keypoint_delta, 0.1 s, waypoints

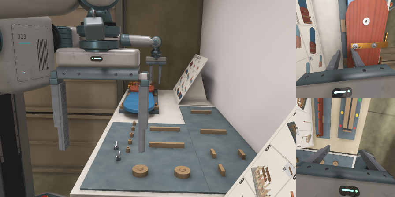R -78 183 401, 0 100 0, -100 0 3, 128. L 51 279 1585, -1 100 0, -100 -1 -7, 43. Base. Camera 360, 0 24 97, 100 -2 0

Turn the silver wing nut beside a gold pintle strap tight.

R500500500500500500500500500 L501501469506500501497499499 B500500500
